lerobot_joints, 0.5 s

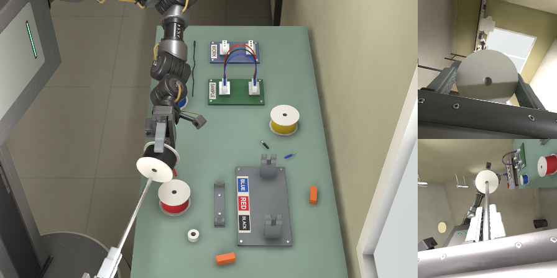R joints 54 64 -97 96 12 60 -31, 440 -243 279, 0 100 7, 0 7 -100, 10. L joints 57 44 -99 118 13 2 -37, 447 13 298, 26 -96 -7, 0 -7 100, 86. Torso joints 854. Base. Camera 822 -816 1358, -20 64 -74, 95 30 0
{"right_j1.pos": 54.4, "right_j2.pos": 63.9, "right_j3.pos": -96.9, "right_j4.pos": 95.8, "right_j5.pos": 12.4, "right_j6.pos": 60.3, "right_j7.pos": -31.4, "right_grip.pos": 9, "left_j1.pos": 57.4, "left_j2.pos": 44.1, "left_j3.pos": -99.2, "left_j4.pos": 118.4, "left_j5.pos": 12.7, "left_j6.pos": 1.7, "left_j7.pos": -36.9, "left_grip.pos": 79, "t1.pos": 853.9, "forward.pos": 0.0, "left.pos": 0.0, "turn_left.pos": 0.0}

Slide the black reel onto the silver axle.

{"right_j1.pos": 54.2, "right_j2.pos": 63.9, "right_j3.pos": -96.7, "right_j4.pos": 95.9, "right_j5.pos": 12.6, "right_j6.pos": 60.3, "right_j7.pos": -31.3, "right_grip.pos": 0, "left_j1.pos": 56.8, "left_j2.pos": 41.3, "left_j3.pos": -98.9, "left_j4.pos": 117.7, "left_j5.pos": 12.8, "left_j6.pos": -0.4, "left_j7.pos": -37.4, "left_grip.pos": 70, "t1.pos": 854.0, "forward.pos": 0.0, "left.pos": 0.0, "turn_left.pos": 0.0}
